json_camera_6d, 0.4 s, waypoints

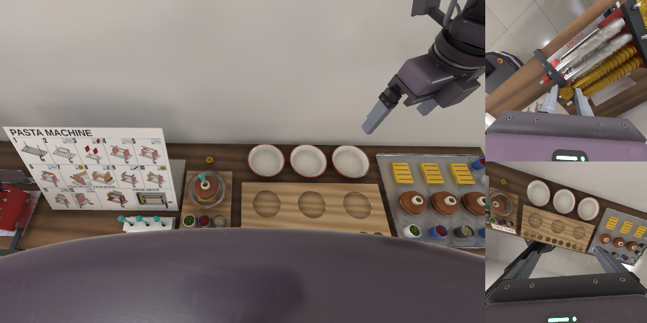R 277 -80 415, 0 45 89, 94 -31 16, 110. L -728 108 647, -1 45 89, -73 -61 30, 32. Base. Head 0 63. Camera 771, 0 -45 -89
{"right": {"position": [0.277, -0.080, 0.415], "rotation": [-0.343, -0.837, 0.426, 0.939, -0.306, 0.157], "gripper": 0.110}, "left": {"position": [-0.728, 0.108, 0.647], "rotation": [-0.682, 0.649, -0.337, -0.731, -0.610, 0.305], "gripper": 0.032}, "base": [0.000, 0.000, 0.000], "head": [-0.001, 1.099]}

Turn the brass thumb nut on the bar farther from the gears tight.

{"right": {"position": [0.277, -0.080, 0.415], "rotation": [-0.343, -0.837, 0.426, 0.939, -0.306, 0.156], "gripper": 0.110}, "left": {"position": [-0.728, 0.108, 0.647], "rotation": [-0.529, 0.753, -0.391, -0.848, -0.473, 0.238], "gripper": 0.032}, "base": [0.000, 0.000, 0.000], "head": [-0.001, 1.098]}
